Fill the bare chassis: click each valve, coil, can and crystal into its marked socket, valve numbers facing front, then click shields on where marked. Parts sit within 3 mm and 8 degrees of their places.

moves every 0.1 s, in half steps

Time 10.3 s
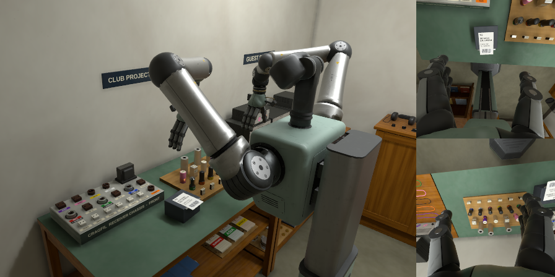C523 R561622593500600499434499425126t500425645i523574647m500574647r477574647e632536570 L485622535500600500567500574126t500576645i523426647m500426647r477426647e474540460

R500498497 L500498497
Li500498499r500498499
Li500490495r500490495
Li500486493r500486493
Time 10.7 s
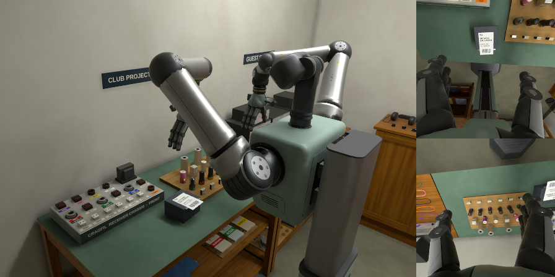C523 R561622593500600499434499425126t500425645i523574647m500574647r477574647e632536571 L485622536500600500567500574126t500576645i523421644m500426647r477421644e474540460

Li500480489r500480489
Li500484491r500484491
Li500487491r500487491
Li500491492r500491492
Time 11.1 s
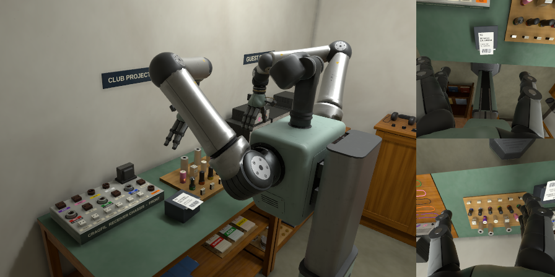C523 R561622593500600499434499425126t500425645i523574647m500574647r477574647e632536571 L485622536500600500567500574126t500576645i523402633m500426647r477402633e474540460

hold
hold
Lt500496500m500504500
L502496496t500493500m500508500e507494499
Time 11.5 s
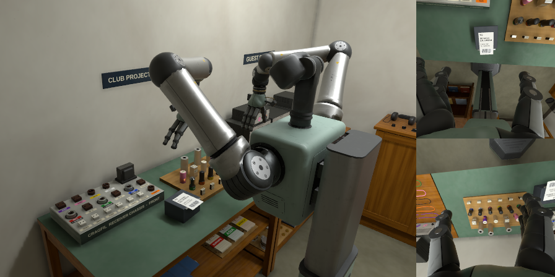C523 R560622593500600499434499425126t500425645i523574647m500574647r477574647e632536571 L485622536500600500567500574126t500574645i523398629m500428647r477398629e474540460

Lt500490500m500510500e509492498
Lt500489500m500510500
L500498497t500490500m500510500
Lt500492500m500511500
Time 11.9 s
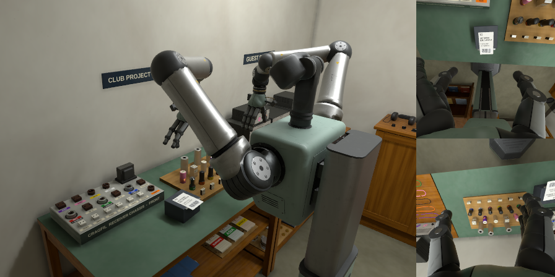C523 R561622593500600499434499425126t500425645i523574647m500574647r477574647e632536570 L485621535500600500567500574103t500562646i523398629m500441647r477398629e475539460

Lt500494500m500511500
Lt500494500m500511500
L500498494t500494499m500511500
Lt500493499m500511500
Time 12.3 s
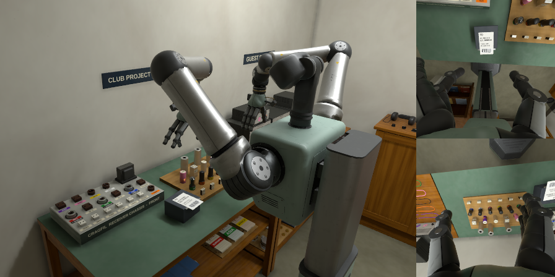C523 R561622593500600499434499425126t500425645i523574647m500574647r477574647e632536570 L485621535500600500567500574083t500555645i523398629m500454647r477398629e475539460

L500498494t500492499m500511500
L500498494t500492500m500512500
Lt500491500m500512500
Lt500491500m500506500
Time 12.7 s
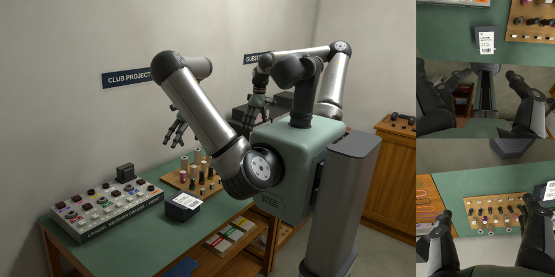C523 R560622593500600499434499425126t500425645i523574647m500574647r477574647e632536570 L485621535500600500567500574062t500547645i523398629m500467647r477398629e475539459

Lt500491500m500505500
Lt500491500m500504500
R502494496 L500494497t500490500
R502482496e496484501 L500482497t500489500e500486503
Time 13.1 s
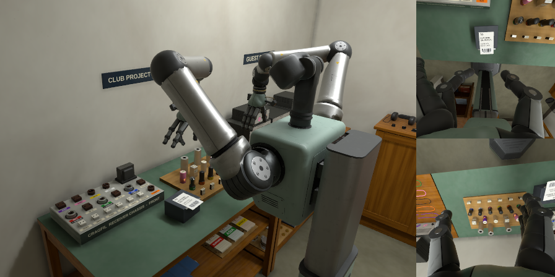C523 R561621593500600499434499425126t500425645i523574647m500574647r477574647e632536570 L485620535500600500567500574048t500537645i523398629m500471647r477398629e475539459

R500468497e494468503 L500470497t500493499i500500501m500512497r500500501e500470503
R499456496e494458503 L502458496t500499500m500501500e500460503
R500450494e496456498 L500450494t500498500e504458502
R500448497e494456497 L500448497t500493499m500504499e504458502
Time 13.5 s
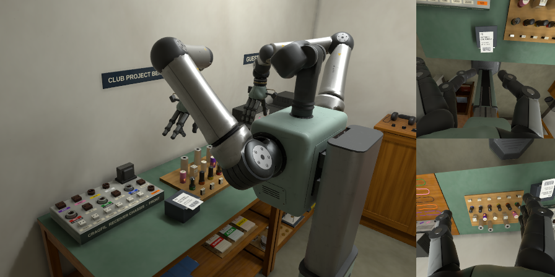C523 R560611593500600499434499425126t500425645i523574647m500574647r477574647e632528570 L485610535500600500567500575040t500532645i523397629m500474647r477397629e476530459

R500454497e494458500 L500456497t500497500m500497500e503460503
R500458497e496460501 L500460497e500462503
R500460497e496460501 L500460497e500462503
R500462497e496460504 L502462496e497464503
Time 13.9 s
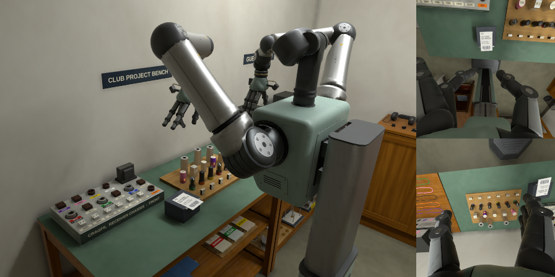C523 R560603593500600499434499425126t500425645i523574647m500574647r477574647e632519570 L485602535500600500567500574039t500529645i523398629m500473646r477398629e476522459

R502458496e497458503 L502460496e499460501
R500456494e496458501 L502456496e500458503
R500456494e496458501 L502456496e500460503
R500458497e494458503 L499460496e500462503
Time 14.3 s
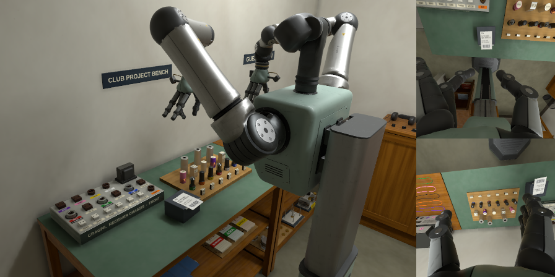C523 R561594593500600499434499425126t500425645i523574647m500574647r477574647e632510570 L485592535500600500567500574039t500529645i523398629m500472646r477398629e476513459

R500460497e494460503 L499460496e500462503
R500464497e496462504 L500464497e497464503
R502476496e497470508 L500476497e494472505
R502490496 Le496486504
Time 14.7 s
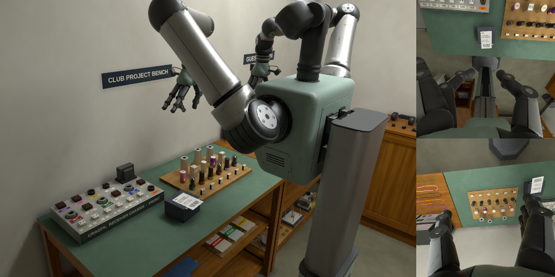C523 R561587593500600499434499425126t500425645i523574647m500574647r477574647e632502570 L485586535500600500567500574039t500529645i523398629m500472646r477398629e475505459

hold
hold
hold
hold
B500500499
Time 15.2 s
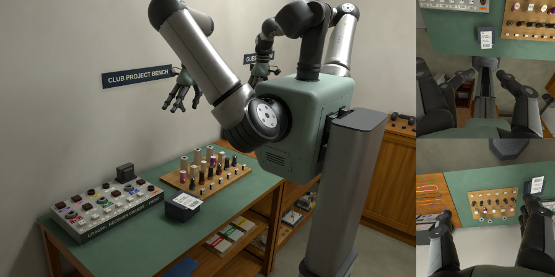C523 R561588593500600499434499425126t500425645i523574647m500574647r477574647e632502571 L485587535500600500567500574039t500529645i523398629m500472646r477398629e475504459

B501499493
B502496482
B503494469
B503491457
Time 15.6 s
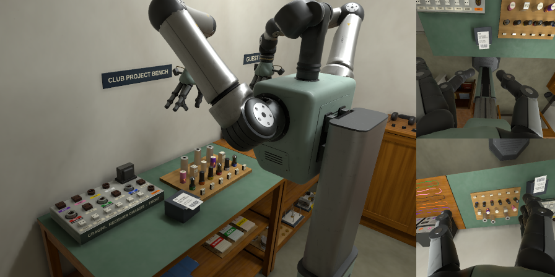C523 R567587595500600499430499429126t500425645i523574647m500574647r477574647e638502569 L489587541500600500570500571039t500529645i523398629m500472646r477398629e476504466

B504489447
B505488439
B506487432
B506485427
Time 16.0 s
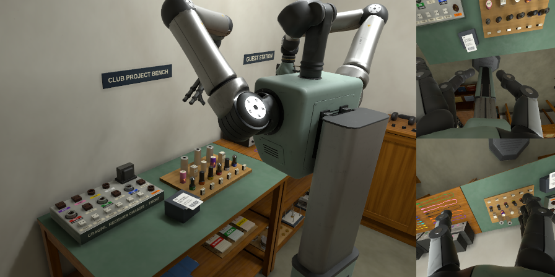C523 R594588601500600499418499442126t500425645i523574647m500574647r477574647e659502562 L507587562500600500582500557039t500529645i523398629m500472646r477398629e480504490

B506484424
B506485424
B506485425
R498496495 B506485428
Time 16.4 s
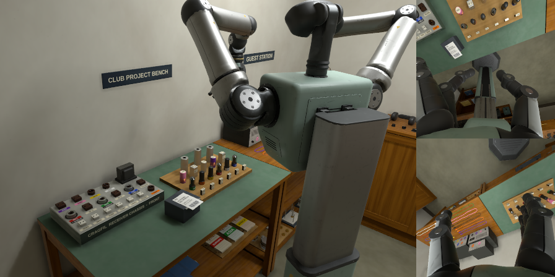C523 R629588601499600499407499463126t500425645i523574647m500574647r477574647e683502549 L535587583500600500593500537039t500529645i523398629m500472646r477398629e492504519

B506487434
B505489442
B504490450
B503492460
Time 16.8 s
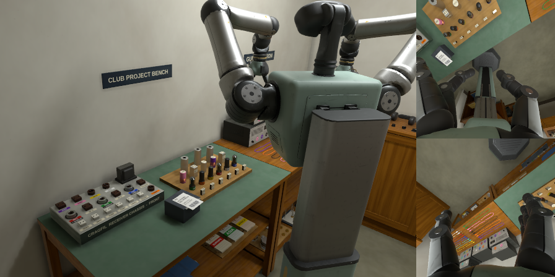C523 R655588596499600499402499480126t500425645i523574647m500574647r477574647e699502534 L560587595500600500598500519039t500529645i523398629m500472646r477398629e506504540

B503495472
B502497484
hold
hold
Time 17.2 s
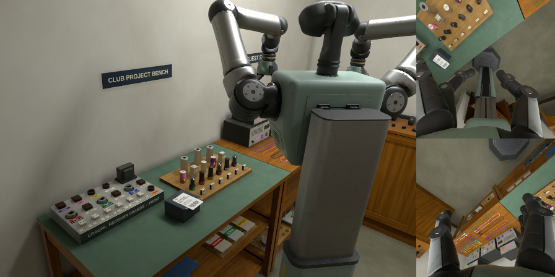C523 R663588593499600499401499486126t500425645i523574647m500574647r477574647e703502529 L568586597500600500599500514039t500529645i523398629m500472646r477398629e511504545

hold
hold
hold
hold
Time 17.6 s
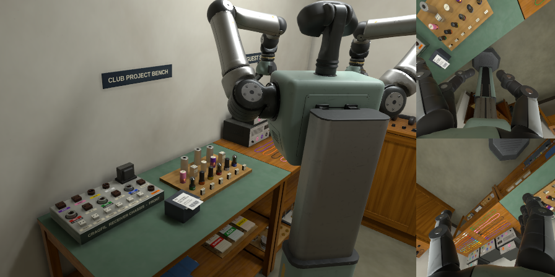C523 R662587593499600499401499485126t500425645i523574647m500574647r477574647e703502529 L567586597500600500599500514039t500529645i523398629m500472646r477398629e511504545

hold
hold
hold
E501500
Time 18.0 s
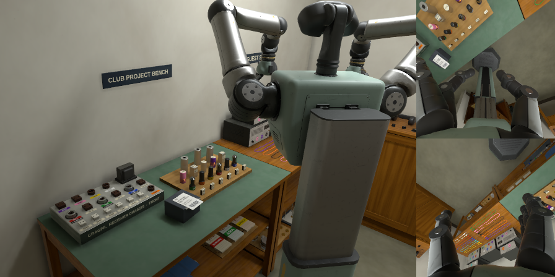C523 R663587593499600499401499486126t500425645i523574647m500574647r477574647e703502529 L568587597500600500599500514039t500529645i523398629m500472646r477398629e511504545

E516500
E544500
E578500
E603499
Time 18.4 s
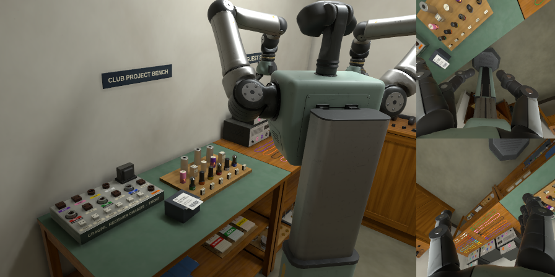C523 R663587593499600499401499486126t500425645i523574647m500574647r477574647e703502529 L568586597500600500599500514039t500529645i523398629m500472646r477398629e511504545

E613499
E602499
E574500
hold
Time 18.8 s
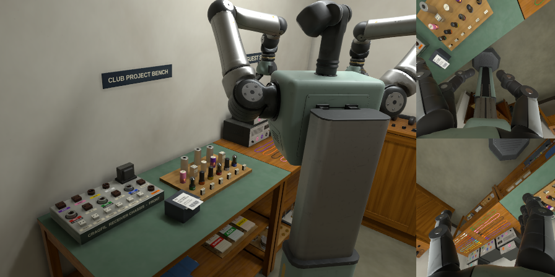C523 R663587593499600499401499486126t500425645i523574647m500574647r477574647e703502529 L567587597500600500599500514039t500529645i523398629m500472646r477398629e511504545

hold
hold
hold
hold
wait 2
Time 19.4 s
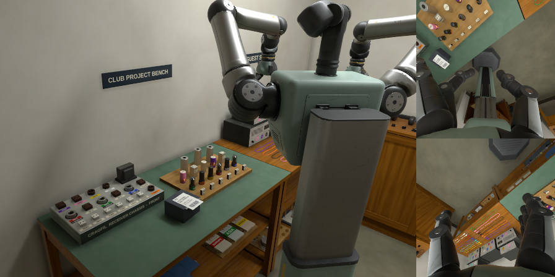C523 R663587593499600499401499486126t500425645i523574647m500574647r477574647e703502529 L568587597500600500599500514039t500529645i523398629m500472646r477398629e511504545

hold
L500502500
L503508503501502499500
L506514506503504497500
L507520510504504496500e494522520
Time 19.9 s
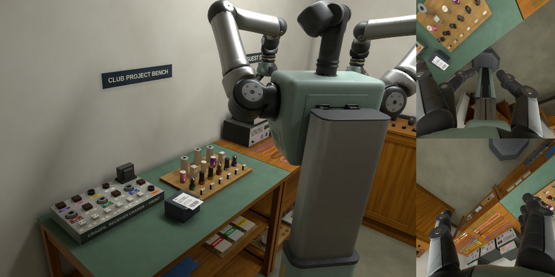C523 R663587593499600499401499486126t500425645i523574647m500574647r477574647e703502529 L569588598501600501599499512039t500529645i523398629m500472646r477398629e511505546

L510526513504504496500e491530525
L513532516504506493500e491534528
L517538517506506492500e490538530
L521542521507506490500e489546534
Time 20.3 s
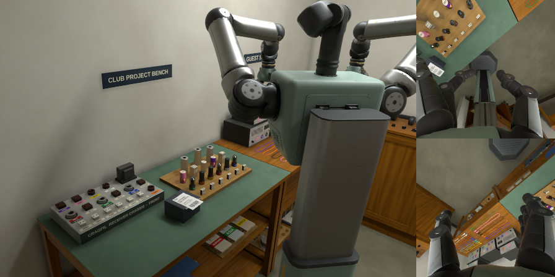C523 R663587593499600499401499486126t500425645i523574647m500574647r477574647e703502529 L572595602506600504599494509039t500529645i523398629m500472646r477398629e509512552

L523548523509506492500e489552537
L527552524510506490500e487558535
L530554524510506487500e484566535
L530556527510504484500e483572534
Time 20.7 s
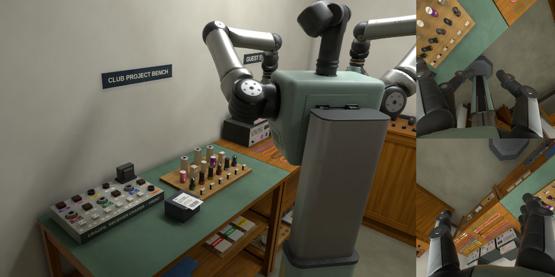C523 R663588593499600499401499486126t500425645i523574647m500574647r477574647e703502529 L578607608514599509599486503039t500529645i523398629m500472646r477398629e506525560

L530558527513500484500e483574531
L531562526514498483500e482584530
L530562524514496483500e480590525
L528562526514494483500e482596521
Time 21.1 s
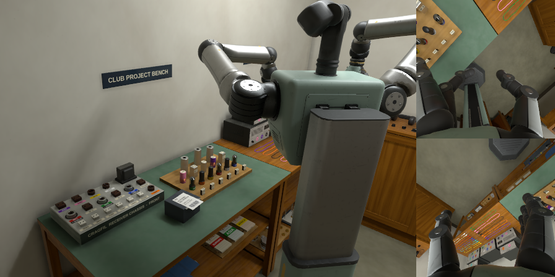C523 R663587593499600499401499486126t500425645i523574647m500574647r477574647e703502529 L586620615525595519596474502039t500529645i523398629m500472646r477398629e503542566

L523562526513490484500e484596516
L518564524513488484500e484604510
L513566524513484484500e482608504
L507564524513478484500e480604494
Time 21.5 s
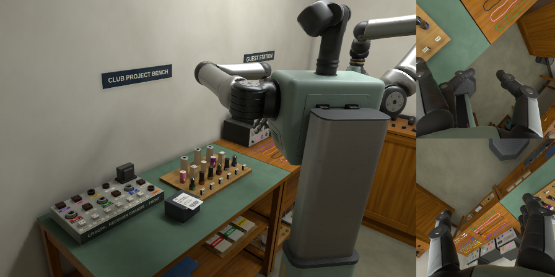C523 R663587593499600499401499486126t500425645i523574647m500574647r477574647e703502529 L591634621534589529592462508039t500529645i523398629m500472646r477398629e499564568

L503560525513474484500e486604489
L503550531513466482500e493602484
L504536544513452473500e496598479
L505516559511434463500e503600475
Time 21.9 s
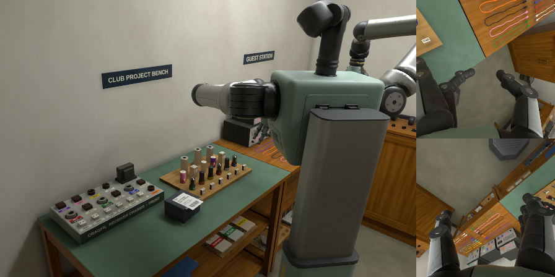C523 R663587593499600499401499486126t500425645i523574647m500574647r477574647e703502529 L592645630536581546581448528039t500529645i523398629m500472646r477398629e497586565

L498492578510412448500e514600472
L484470592507394434500e520592472
L460462593504382422500e526584472
L438464582500380418500e530572473
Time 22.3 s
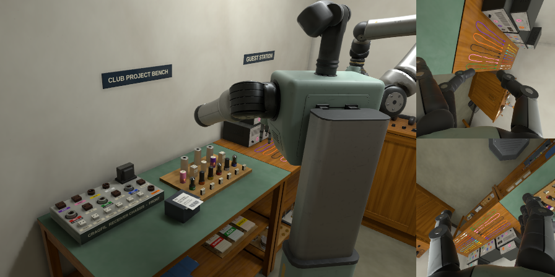C523 R663587593499600499401499486126t500425645i523574647m500574647r477574647e703502529 L588641649524564573512424563039t500529645i523398629m500472646r477398630e502605559

L415478565497384418500e530562473
L404492545499388422500
L401510522497392429500
L400526504495394432500
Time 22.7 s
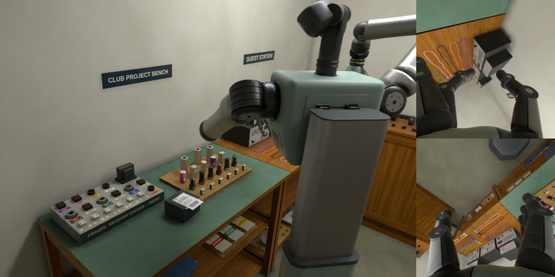C523 R663587593499600499401499486126t500425645i523574647m500574647r477574647e703502529 L567641660493563578424446537039t500529645i523398629m500472646r477398630e508618553

L404538488495402441500
L411546476493408448500
L422548464492414455500
L434552456490422462500
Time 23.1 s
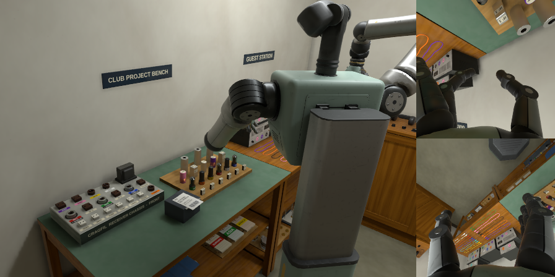C523 R663587593499600499401499486126t500425645i523574647m500574647r477574647e703502529 L547651655472575560404483476039t500529645i523398629m500472646r477398630e513627547

L445550453492430469500
L455546455492440475500
L465538459492450480500
L476532465494460486500
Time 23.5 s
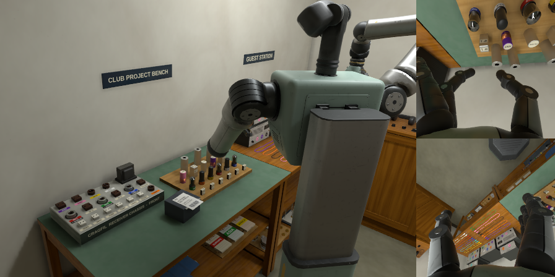C523 R663587593499600499401499486126t500425645i523574647m500574647r477574647e703502529 L537662645465585539424498435039t500529645i523398629m500472646r477398630e516631544

L483524472496470490500
L489514480496482493500
L494504489497492497500
hold
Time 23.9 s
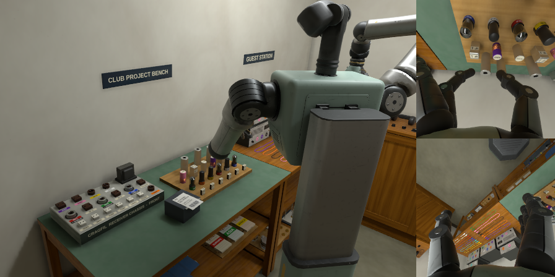C523 R663587593499600499401499486126t500425645i523574647m500574647r477574647e703502529 L535666641465588530435500424039t500529645i523398629m500472646r477398630e517632542

hold
hold
L506492503
L514488509
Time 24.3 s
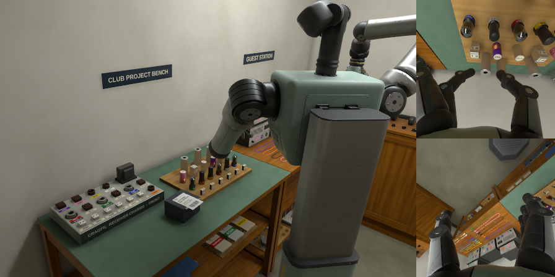C523 R663587593499600499401499486126t500425645i523574647m500574647r477574647e703502529 L536665641464588530435500424039t500529645i523398629m500472646r477398630e517632543

L525494517500500497500
L534506523
L540530526499498496500
L538556524497498494500
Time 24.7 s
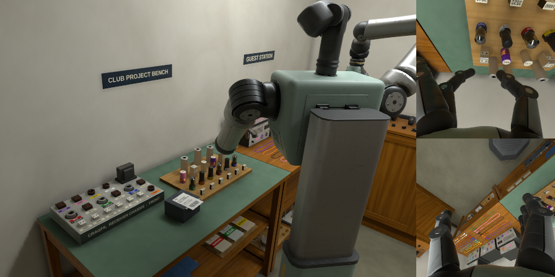C523 R663587593499600499401499486126t500425645i523574647m500574647r477574647e703502529 L543670647466590529436500423039t500529645i523398629m500472646r477398630e523629548

L524564516497500494500
L508560506499500496500
L500548500499500496500
L500536497
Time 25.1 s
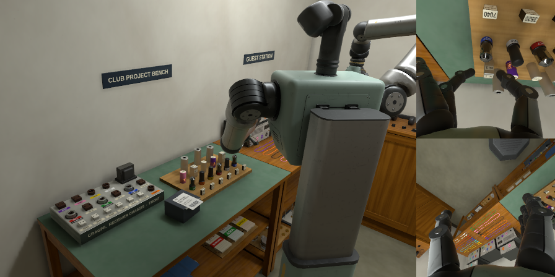C523 R663587593499600499401499486126t500425645i523574647m500574647r477574647e703502529 L546682649468591527436500423039t500529645i523398629m500472646r477398630e529628549

L500524497501500499500
L500516497501500499500
hold
hold
